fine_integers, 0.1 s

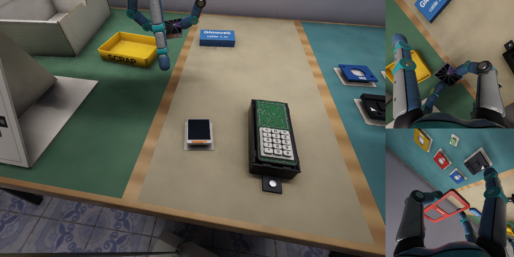R 477 -181 164, 64 15 -76, -24 97 -1, 41, tips 0 -27 122, 80 0 120, 0 28 123, -87 0 113. L 428 195 94, 22 -8 -97, 34 -93 16, 30, tips 0 23 112, 91 0 113, 0 -21 112, -91 0 113. Base. Head 24 52. Camera 145 30 238, 56 25 -79, 41 -91 0
47739,-18072,16354,-2948,24117,922,4117,0,-2663,12166,8003,0,11968,0,2794,12256,-8654,0,11340,42832,19465,9353,29523,5474,3051,3031,0,2287,11155,9090,0,11312,0,-2084,11157,-9093,0,11310,0,0,0,4171,9040

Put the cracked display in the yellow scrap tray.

47762,-18050,16357,-2951,24116,916,2665,0,-137,10777,8010,0,11961,0,-1140,9739,-8670,0,11327,44704,24429,9310,30267,6167,1360,1566,0,1511,10735,9383,0,11066,0,-930,10503,-9384,0,11064,-2,-1,5,4158,9023
